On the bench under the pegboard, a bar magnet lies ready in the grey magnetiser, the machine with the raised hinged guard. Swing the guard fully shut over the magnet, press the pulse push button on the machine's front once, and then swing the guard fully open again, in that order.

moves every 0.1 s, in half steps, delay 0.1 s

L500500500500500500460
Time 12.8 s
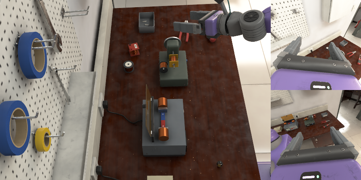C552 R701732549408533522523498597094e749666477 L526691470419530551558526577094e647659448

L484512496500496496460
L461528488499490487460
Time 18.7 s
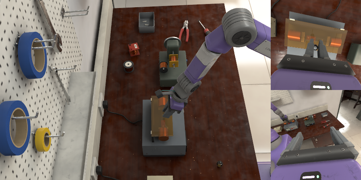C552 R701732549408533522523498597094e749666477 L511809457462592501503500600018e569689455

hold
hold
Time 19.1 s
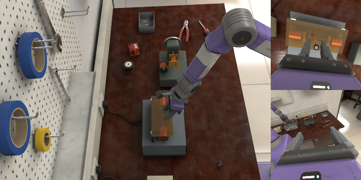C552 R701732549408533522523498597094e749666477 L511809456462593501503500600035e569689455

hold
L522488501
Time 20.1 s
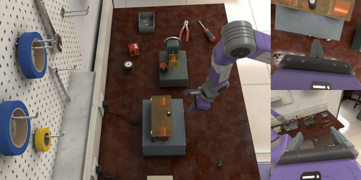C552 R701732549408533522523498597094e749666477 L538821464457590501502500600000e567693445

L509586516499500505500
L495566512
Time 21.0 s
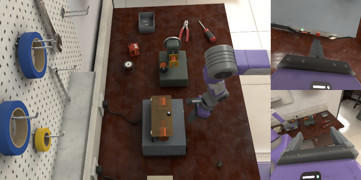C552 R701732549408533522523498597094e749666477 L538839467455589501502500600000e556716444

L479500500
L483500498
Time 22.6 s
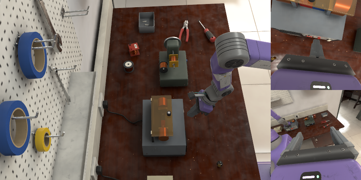C552 R701732549408533522523498597094e749666477 L536822463449586501502500600000e564699442

L424494473500500504500
L439504483
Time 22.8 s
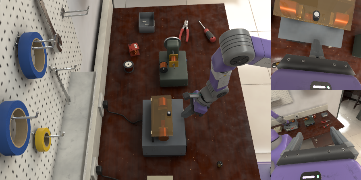C552 R701732549408533522523498597094e749666477 L528819459446584501502500600000e565697440

L460506491
L478504499
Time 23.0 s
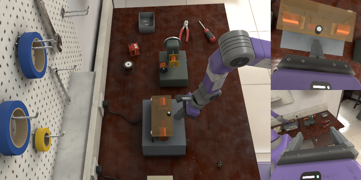C552 R701732549408533522523498597094e749666477 L521819457446584501503500600000e565698440

L491500501
L497500499
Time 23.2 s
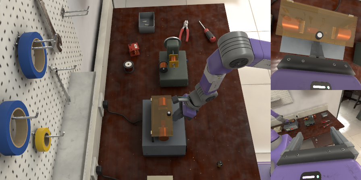C552 R701732549408533522523498597094e749666477 L518819457446584502502500600000e565698440

hold
hold
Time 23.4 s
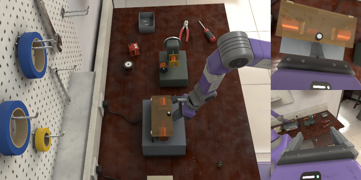C552 R701732549408533522523498597094e749666477 L518819457446584501502500600000e565698440

L500486500
L498472501
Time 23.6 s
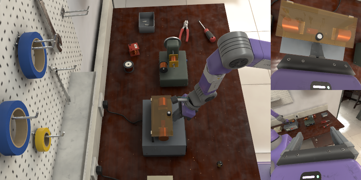C552 R701732549408533522523498597094e749666477 L518819457446584501502500600000e565698440

L494458501
L487448501
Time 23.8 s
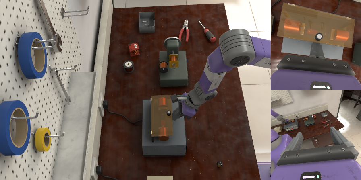C552 R701732549408533522523498597094e749666477 L518817457446584501502500600000e566696440

L473440502
L461438500499500498500
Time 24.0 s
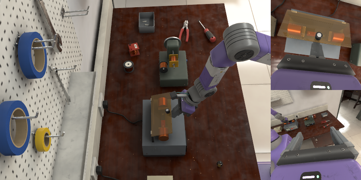C552 R701732549408533522523498597094e749666477 L517811457446584501502500600000e569691442

L450446502499500491500
L445458502500500484500
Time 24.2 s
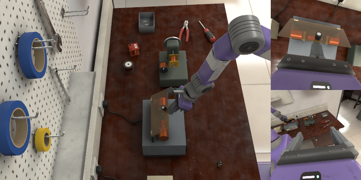C552 R701732549408533522523498597094e749666477 L513804457446584501503500600000e572686445

L446470504500500484500
L449480504500500488500
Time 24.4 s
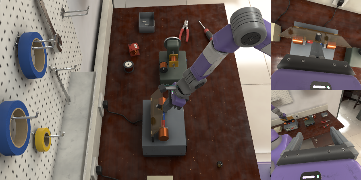C552 R701732549408533522523498597094e749666477 L507799456452588501502500600000e573684451

L458488504499500491500
L469494499499500494500
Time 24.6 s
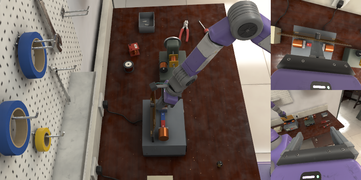C552 R701732549408533522523498597094e749666477 L501797457456590502503500600000e572685459

L480498498500500496500
L486500499e494512517
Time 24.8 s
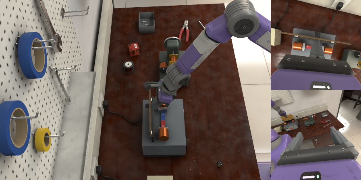C552 R701732549408533522523498597094e749666477 L498796457458591501503500600000e571686463

L490502499e496510514
L493502500e496506505
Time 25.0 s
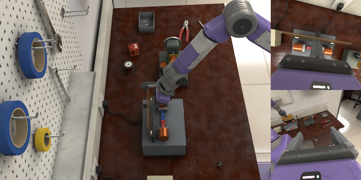C552 R701732549408533522523498597094e749666477 L496796457460591502503499600000e570688464

L495502499e497502499
Le497502499
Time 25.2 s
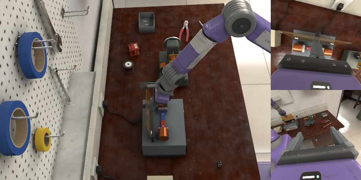C552 R701732549408533522523498597094e749666477 L496796457460592502503499600000e570688465

hold
hold
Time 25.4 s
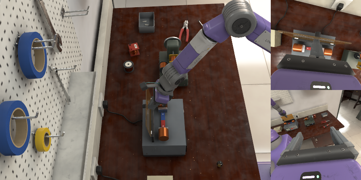C552 R701732549408533522523498597094e749666477 L496796457460592502503499600000e570688465

L520488498498500501528
L545474497500500500540
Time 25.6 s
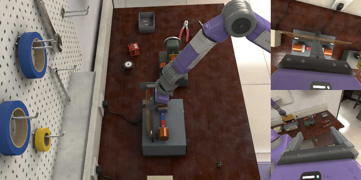C552 R701732549408533522523498597094e749666477 L496796457460592502503499600000e570688465

L568458497499500498540
L580446497499500498540
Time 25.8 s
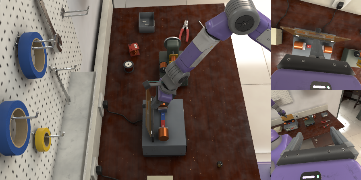C552 R700732549408533522523498597094e749666477 L500794457460592501503500600000e574684464

L578440498501500497540
L571440498500500496540
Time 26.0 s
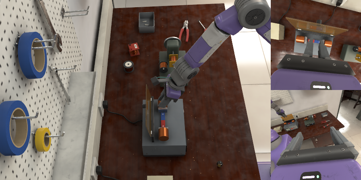C552 R701732549408533522523498597094e749666477 L509787457460592501503500600029e581677463

L558448496500500496540
L543460498500500496536
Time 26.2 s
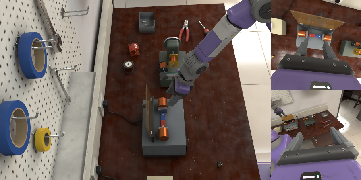C552 R701732549408533522523498597094e749666477 L517781457461592501503500600058e589670462

L522480499
L506496499
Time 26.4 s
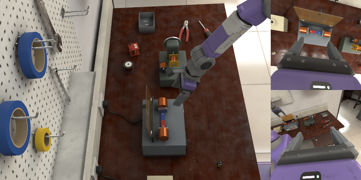C552 R701732549408533522523498597094e749666477 L522776457462593501503500600087e595667459

hold
hold
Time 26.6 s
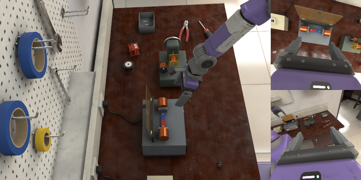C552 R701732549408533522523498597094e749666477 L523775457463593501503500600094e596666458

hold
hold
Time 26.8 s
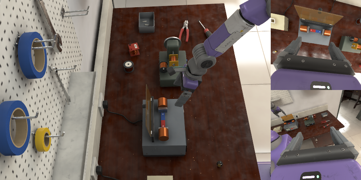C552 R700732549408533522523498597094e749666477 L523775457463593501503500600094e596666458

hold
hold
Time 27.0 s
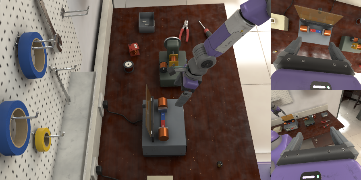C552 R701732549408533522523498597094e749666477 L523775456463593501503500600094e596666458

hold
hold
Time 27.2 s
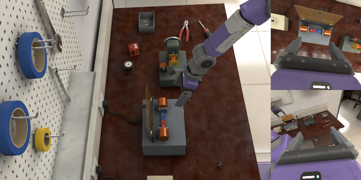C552 R701732549408533522523498597094e749666477 L523775457463593501503500600094e596666458

hold
hold
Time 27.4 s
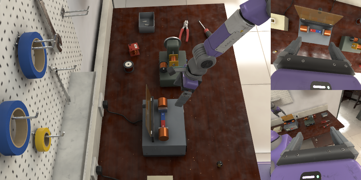C552 R701732549408533522523498597094e749666477 L523775457463593501503500600094e596666458

hold
hold
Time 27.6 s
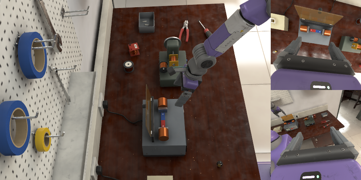C552 R701732549408533522523498597094e749666477 L523775457463593501503500600094e596666458

hold
hold
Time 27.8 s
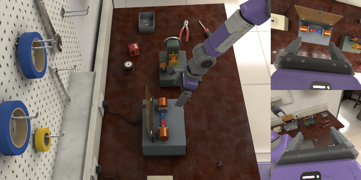C552 R701732549408533522523498597094e749666477 L523775457463593501503500600094e596666458

hold
hold
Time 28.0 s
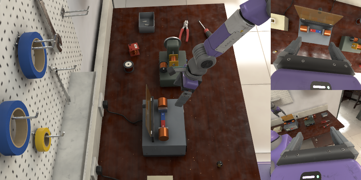C552 R701732549408533522523498597094e749666477 L523775457463593501503500600094e596666458

done
